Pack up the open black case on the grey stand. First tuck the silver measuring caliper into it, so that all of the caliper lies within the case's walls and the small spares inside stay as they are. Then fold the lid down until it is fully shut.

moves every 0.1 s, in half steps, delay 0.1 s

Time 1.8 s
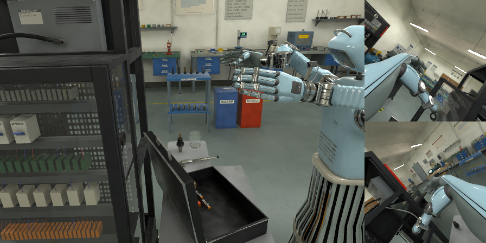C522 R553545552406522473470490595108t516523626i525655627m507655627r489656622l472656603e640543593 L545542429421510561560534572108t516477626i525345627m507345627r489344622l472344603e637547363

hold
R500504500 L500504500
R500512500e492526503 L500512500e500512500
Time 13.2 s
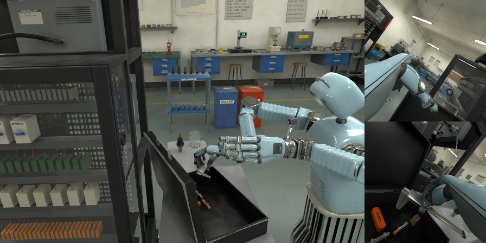C522 R522662502473596499413476543029t516568626i525614627m507614628r489607622l472610606e585608557 L538592429422516561562531572108t516477626i525345627m507345627r489344622l472344603e628592364

R520518402504480480500
R523524403506482479500
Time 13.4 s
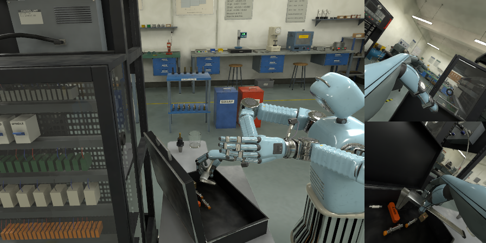C522 R525664490481598499408483535029t516568626i525614627m507614628r489607622l472610606e582607550 L538592429422516561562531572108t516477626i525345627m507345627r489344622l472344603e628592364

R525532405506484481500
R527540411506486483500
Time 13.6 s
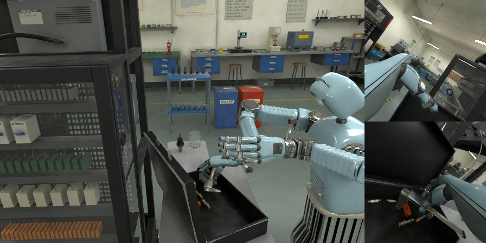C522 R527667479489599500405490528029t516568626i525614627m507614628r489607622l472610606e580608542 L538592429422516561562531572108t516477626i525345627m507345627r489344622l472344603e628592364

R526542421505488485500
R524540435503490490500
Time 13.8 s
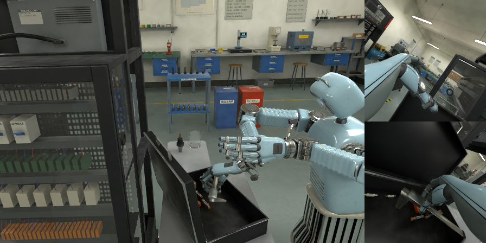C522 R531671469496600502403496522029t516568626i525614627m507614628r489607622l472610606e578610533 L538592429422516561562531572108t516477626i525345627m507345627r489344622l472344603e628592364

R518530456
R512516475502498498500
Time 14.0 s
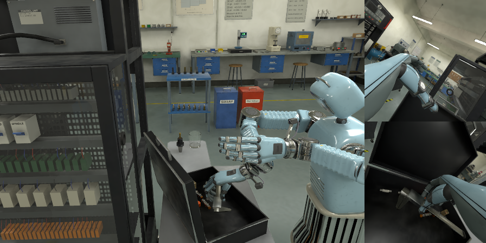C522 R534676462501600504402500519029t516568626i525614627m507614628r489607622l472610606e578612526 L538592429422516561562531572108t516477626i525345627m507345627r489344622l472344603e628592364

R505506489
hold
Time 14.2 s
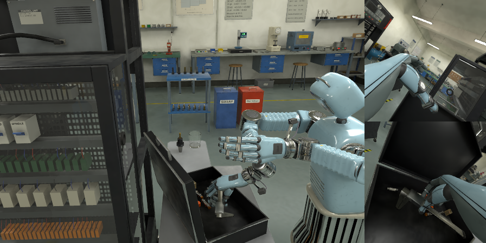C522 R535678459501600505402501518029t516568626i525614627m507614628r489607622l472610606e578614523 L538592429422516561562531572108t516477626i525345627m507345627r489344622l472344603e628592364

hold
hold
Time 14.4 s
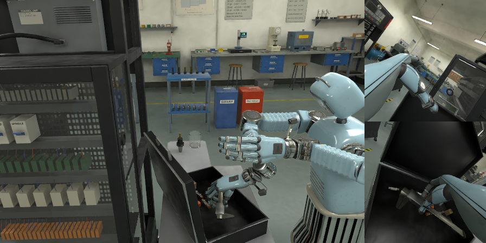C522 R535679458502600505402501518029t516568626i525614627m507614628r489607622l472610606e578614523 L538592429422516561562531572108t516477626i525345627m507345627r489344622l472344603e629592364

hold
R502508502498500500500
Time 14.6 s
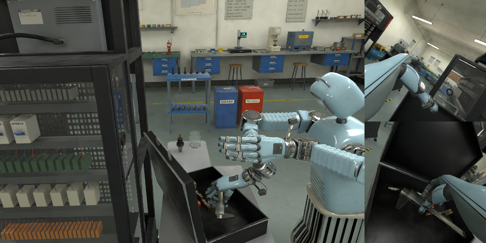C522 R535679458502600505402501518029t516568626i525614627m507614628r489607622l472610606e578614523 L538592429422516561562531572108t516477626i525345627m507345627r489344622l472344603e629592364

R502520502496498500500
R500534502494498501500
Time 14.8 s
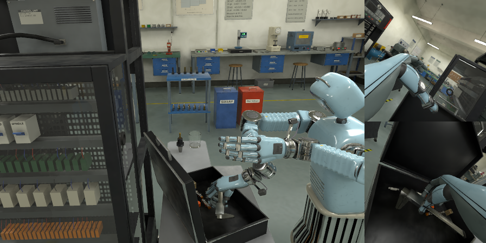C522 R535680458502600504402501518029t516568626i525614627m507614628r489607622l472610606e578615524 L538592429422516561562531572108t516477626i525345627m507345627r489344622l472344603e629592364

R500542502492500503500
R502546502
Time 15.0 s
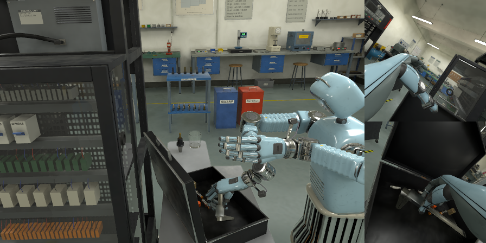C522 R535683458501600502401501517029t516568626i525614627m507614628r489607622l472610606e578617524 L538592429422516561562531572108t516477626i525345627m507345627r489344622l472344603e629592364

R502546500498500500500
R500546500
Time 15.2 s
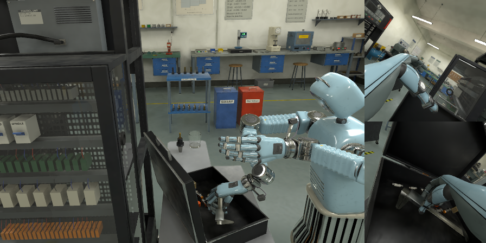C522 R535690458500600500401500517029t516568626i525614627m507614628r489607622l472610606e578622524 L538592429422516561562531572108t516477626i525345627m507345627r489344622l472344603e629592364

R500544500
R502534502
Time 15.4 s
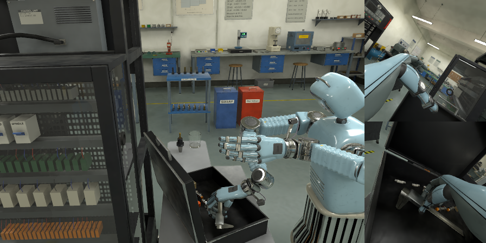C522 R535694458501600500401501517029t516568626i525614627m507614628r489607622l472610606e578623524 L538592429422516561562531572108t516477626i525345627m507345627r489344622l472344603e629592364

R500520502e502522500
R500514500t502513498e502518502
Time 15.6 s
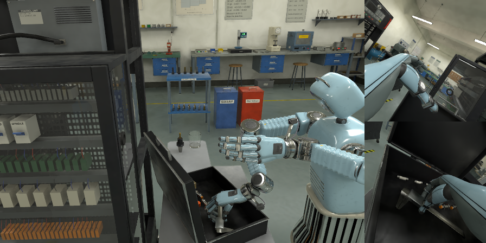C522 R535699458501600500401501517029t516568626i525614627m507614628r489607622l472610606e578627523 L538592429422516561562531572108t516477626i525345627m507345627r489344622l472344603e629592364

R502510500e502510498
R502506500e500502498
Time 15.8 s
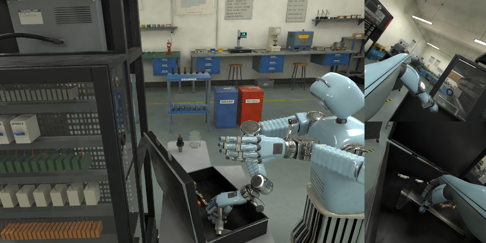C522 R535700458501600499402501517029t516568626i525614627m507614628r489607622l472610606e578628523 L538592429422516561562531572108t516477626i525345627m507345627r489344622l472344603e629592364

hold
hold
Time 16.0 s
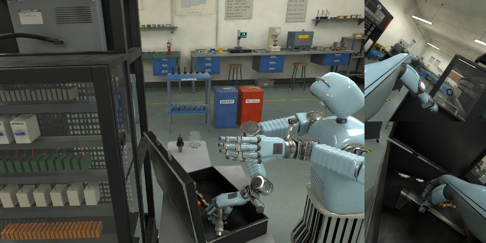C522 R535701458500600500402501517029t517568627i525614627m507614627r489607622l472610606e578629523 L538592429422516561562531572108t516477626i525345627m507345627r489344622l472344603e629592364

hold
Rt501510498i499491498m500493498
R500498502t500503500i500497500m500498500
Rt500499500i500501500m500501500r500501500l500501500
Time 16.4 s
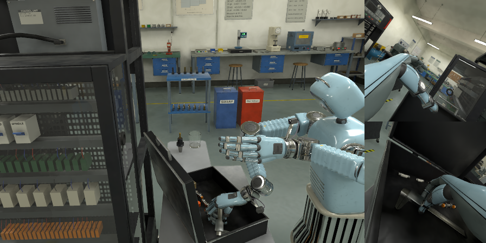C522 R535701458500600500401501517029t517568627i525614627m507614627r489607622l472610606e578628523 L538592429422516561562531572108t516477626i525345627m507345627r489344622l472344603e629592364

R500494500t500497500i500503500m500503500r500504500l500504500
R500484500t500496500i500505500m500505500r500506500l500506500
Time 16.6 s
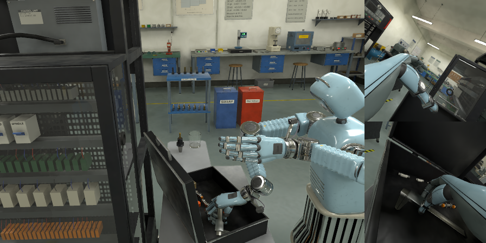C522 R535701458501600500402501517031t517567627i525614628m507615628r489607622l472610606e578628523 L538592429422516561562531572108t516477626i525345627m507345627r489344622l472344603e629592364

R500470500t500481501i500517500m500517500r500516501l500520500
R502454500i500515500m500514500r500517501l501517500
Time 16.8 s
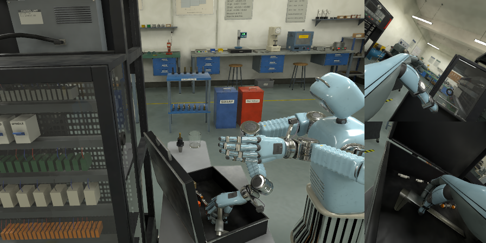C522 R535699458501600499401501517036t517565627i525617627m507617628r489611622l472614606e578627523 L538592429422516561562531572108t516477626i525345627m507345627r489344622l472344603e629592364

R500438502500498502500i500509499r500516500
R496420502498494504500t499495500r500509499l500506500
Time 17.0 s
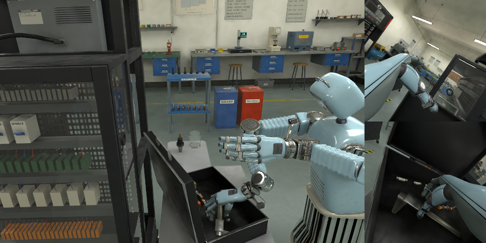C522 R535695458500600499402501517060t517552628i525629628m507629628r489622624l472628607e578624524 L538592429422516561562531572108t516477626i525345627m507345627r489344622l472344603e629592364

R492408503497488506500i500499500
R488400501495484509500m500499500
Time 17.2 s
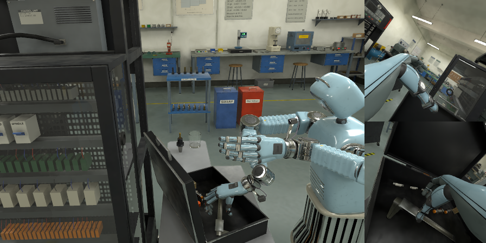C522 R535686458499600499401499515067t517547628i525630627m507631628r489629623l473631606e578619526 L538592429422516561562531572108t516477626i525345627m507345627r489344622l472344603e629592364

R484398502495482509500
R480398502495482509500
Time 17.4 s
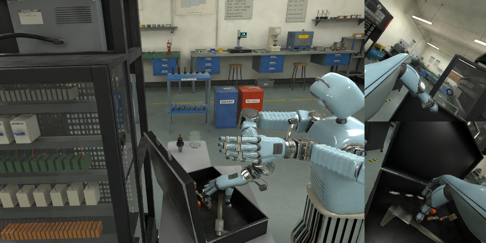C522 R533675458495600497400496509067t516547628i525630627m507631628r489631623l472634607e578612530 L538592429422516561562531572108t516477626i525345627m507345627r489344622l472344603e629592364

R478400502495482509500
R476400502495482509500e514458537
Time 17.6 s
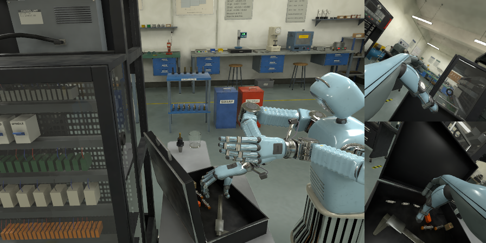C522 R531663458492600495400492502066t516547628i525630627m507630628r489631623l472634607e579605535 L538592429422516561562531572108t516477626i525345627m507345627r489344622l472344603e629592364

R472400503495482511500e514462537
R470402501495484511500e515466531
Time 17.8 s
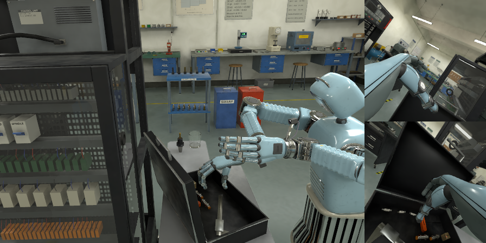C522 R527649458489599491401488493066t516547628i525630627m507630628r489631623l472634607e582598541 L538592429422516561562531572108t516477626i525345627m507345627r489344622l472344603e629592364

R468402499495484509500e514468523
R464404498495484509500e514470519
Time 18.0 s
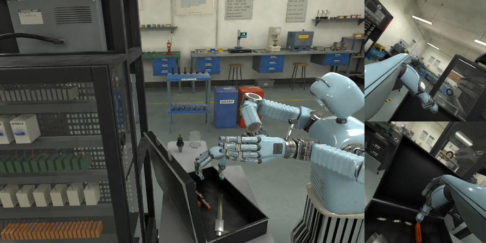C522 R524641458486598490402485489066t516547628i525630627m507630628r489631623l472634607e582596543 L538592429422516561562531572108t516477626i525345627m507345627r489344622l472344603e629592364

R460404498495484511500e513470513
R457406496495484511500
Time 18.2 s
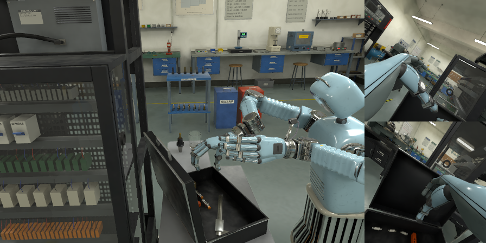C522 R520630458484598487403482483066t516547628i525630627m507630628r489631623l472634607e584593545 L538592429422516561562531572108t516477626i525345627m507345627r489344622l472344603e629592364

R453410493493484511500
R447414491493484509500
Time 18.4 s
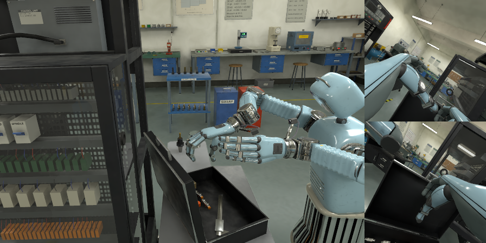C522 R515620457481597484405478477066t516547628i525630627m507630628r489631623l472634607e585590546 L538592429422516561562531572108t516477626i525345627m507345627r489344622l472344603e629592364

R439420488495484509500
R430430483495484511500
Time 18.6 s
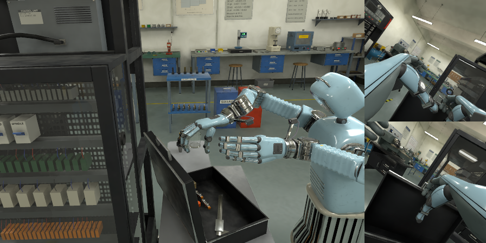C522 R509610456480596481408475471066t516547628i525630627m507630628r489631623l472634607e586588544 L538592429422516561562531572108t516477626i525345627m507345627r489344622l472344603e629592364

R424448479495486511500
R422480480495490509500
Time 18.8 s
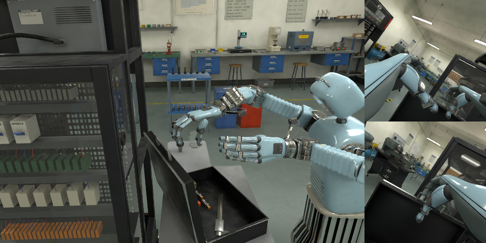C522 R501602454478595478411471465066t516547628i525630627m507630628r489631623l472634607e585587540 L538592429422516561562531572108t516477626i525345627m507345627r489344622l472344603e628592364

R428512479497494506500
R448524485
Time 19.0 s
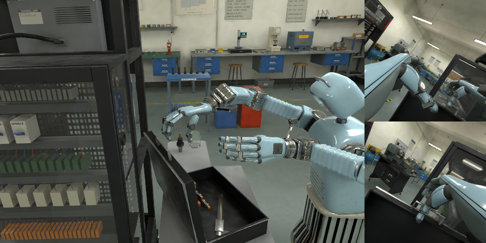C522 R493598452477594476413468462066t516547628i525630627m507630628r489631623l472634607e583589533 L538592429422516561562531572108t516477626i525345627m507345627r489344622l472344603e628592364

R473524493498500502500
R490516497
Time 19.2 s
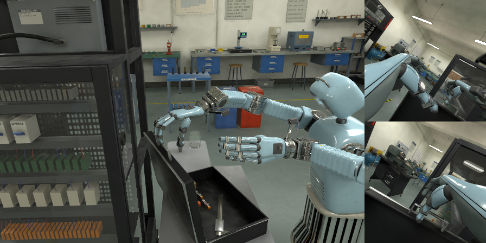C522 R486601450476594475414467461066t516547628i525630627m507630628r489631623l472634607e582592528 L538592429422516561562531572108t516477626i525345627m507345627r489344622l472344603e628592364

hold
hold
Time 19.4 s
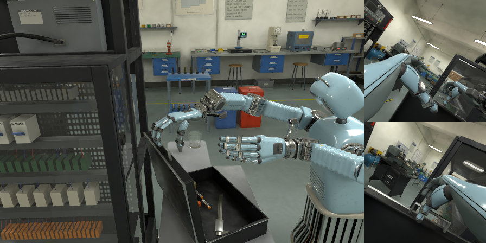C522 R485603450475593474414467461066t516547628i525630627m507630628r489631623l472634607e581593526 L538592429422516561562531572108t516477626i525345627m507345627r489344622l472344603e629592364

hold
R500512502502500498500t500504500i500497500m500497500r500497500l500497500
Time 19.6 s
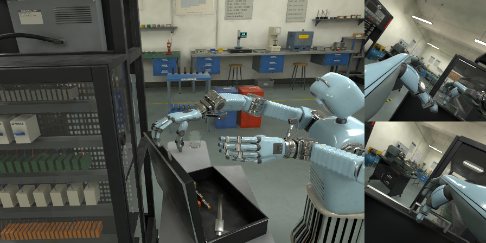C522 R485603449475593474414466461066t516547628i525630627m507630628r489631623l472634607e581593527 L538592429422516561562531572108t516477626i525345627m507345627r489344622l472344603e629592364

R500528504504500496500t500503500m500499500
R500544502503498494500t500503500m500498500
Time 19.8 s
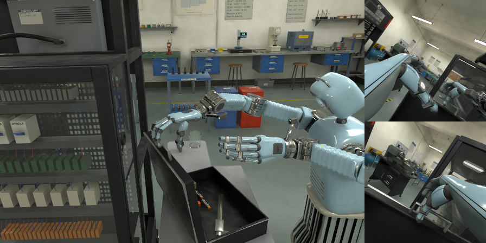C522 R485604450476594475414467461065t516548628i525629627m507629628r489631623l472633607e581594526 L538592429422516561562531572108t516477626i525345627m507345627r489344622l472344603e629592364

R502554504503498490500t500505500i500496500m500498499
R503560506503498490500t500501500i499500500m500499500
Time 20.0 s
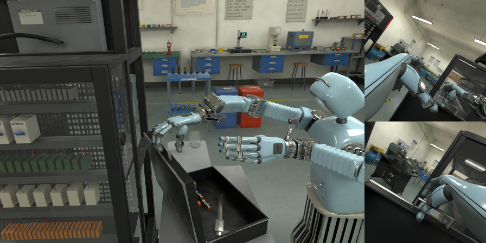C522 R485609450478595476414470460061t516550628i525627627m507628628r489628623l472631607e581595527 L538592429422516561562531572108t516477626i525345627m507345627r489344622l472344603e629592364

R507554507503498492500i500501500
R523530514498494496500
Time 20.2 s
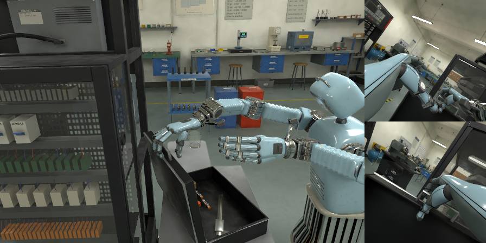C522 R485615450482596477413474459057t516552628i525625627m507627627r489628623l472631607e580598528 L538592429422516561562531572108t516477626i525345627m507345627r489344622l472344603e629592364

R542504522492488501500
R561492528488482505500i500498500
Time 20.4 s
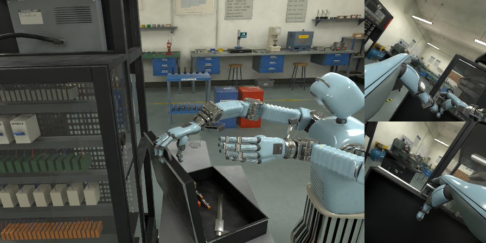C522 R487619451484596476413475457060t516551628i525629627m507628627r489628623l472631607e580599532 L538592429422516561562531572108t516477626i525345627m507345627r489344622l472344603e629592364

R574490533485478510500
R582494534483476514500i500497500
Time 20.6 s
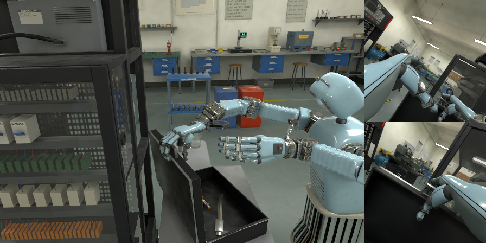C522 R494618454483594471417471453061t516551628i525629627m507628628r489628623l472631607e581601542 L538592429422516561562531572108t516477626i525345627m507345627r489344622l472344603e629592364

R588500536483474516500
R592506535486472517500i500497501
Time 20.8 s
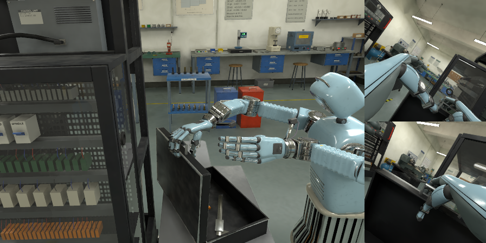C522 R502618458481591463423463449060t516551628i525628627m507628628r489628623l472631607e584604554 L538592430422516561563531572108t516477626i525345627m507345627r489344622l472344603e629592364

R592512537488474521500
R592522535488476523500
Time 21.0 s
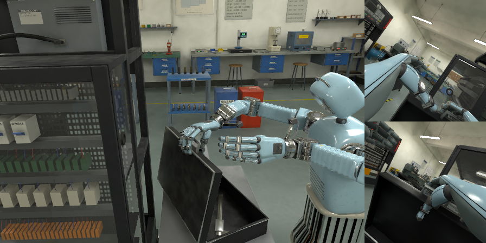C522 R512618462478587456431454444060t516551628i525627627m507628628r489628623l472631607e589608565 L538592429422516561562531572108t516477626i525345627m507345627r489344622l472344603e629592363

R590530535490478523500i501499500
R586540534490482523500
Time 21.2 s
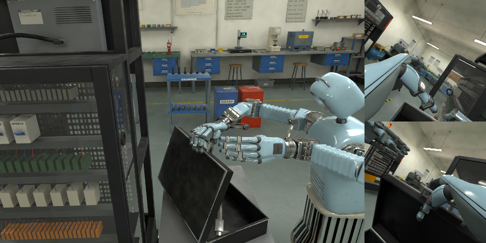C522 R524621467473582449443444440059t516551628i524626628m507628628r489628623l472631607e598618578 L538592429422516561562531572108t516477626i525345627m507345627r489344622l472344603e629592363

R584546532492484523500
R579552530492488521500i500501500
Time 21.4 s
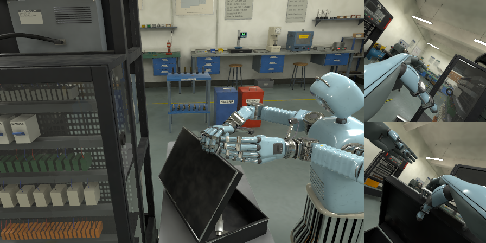C522 R531624470469578446450438439059t516551628i525626628m507628628r489628623l472631607e601623582 L538592429422516561562531572108t516477626i525345627m507345627r489344622l472344603e629592363

R573558529492492519500
R567566530492496519500
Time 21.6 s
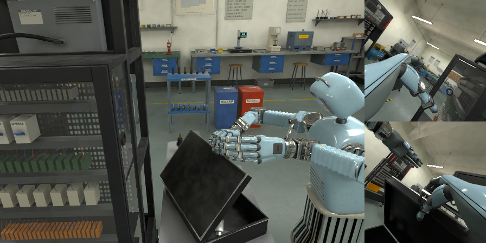C522 R540629473465574442459433439059t516551628i525626628m507628628r489628623l472631607e608632587 L538592429422516561562531572108t516477626i525345627m507345627r489344622l472344603e629592364

R563570528492500517500
R559576524489504515500
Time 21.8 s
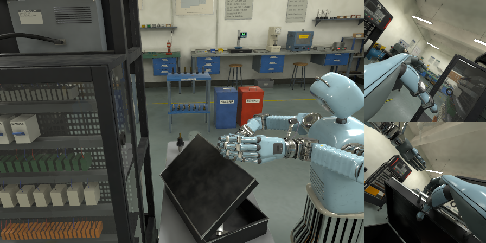C522 R548636476461569440465428440059t516551628i525626628m507628628r489628623l472631607e616643590 L538592429422516561562531572108t516477626i525345627m507345627r489344622l472344603e629592364

R552580523489506511500
R544580520489508507500
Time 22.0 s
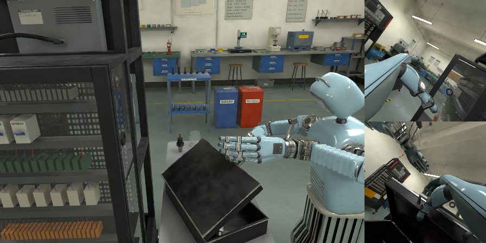C522 R554644479456564437468424444060t516551628i525626628m507628628r489628623l472631607e626655590 L538592429422516561562531572108t516477626i525345627m507345627r489344622l472344603e629592364

R538580516486510505500
R530576515486510501500
